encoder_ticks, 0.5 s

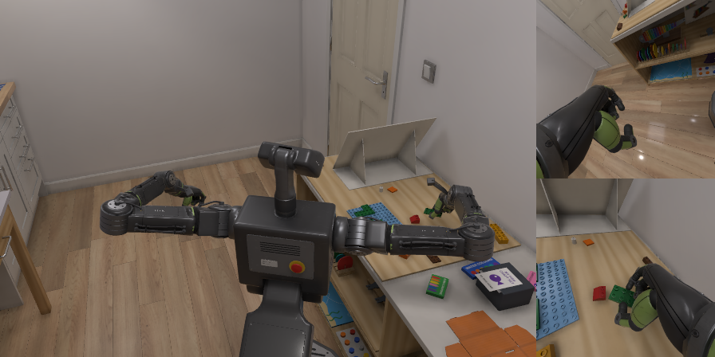R joints 37 98 -44 100 103 -40 25, 448 -473 74, 11 38 -92, 96 -28 0, 15, tips 17 25 107, 17 67 108, 6 44 67, -10 42 60, -21 41 53. L joints 62 125 -67 129 115 -45 -23, 278 422 93, 1 1 -100, -92 39 -1, 18, tips 17 -24 106, 17 -70 108, 7 -44 74, -10 -40 66, -21 -39 59. Torso joints 252. Base. Camera -1046 -244 1118, 82 23 -52, 24 -97 -5
2464,3167,1552,3190,3218,1596,2332,15,17,25,107,17,67,108,6,44,67,-10,42,60,-21,41,53,2758,3465,1283,3518,3359,1541,1782,18,17,-24,106,17,-70,108,7,-44,74,-10,-40,66,-21,-39,59,252,0,0,2048

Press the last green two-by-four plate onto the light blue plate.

2495,3073,1610,3193,3244,1473,2200,13,17,26,106,18,64,107,6,44,67,-10,42,60,-21,41,53,2757,3464,1283,3517,3359,1541,1783,18,18,-24,107,17,-70,108,7,-44,74,-10,-40,66,-21,-39,59,252,0,0,2048
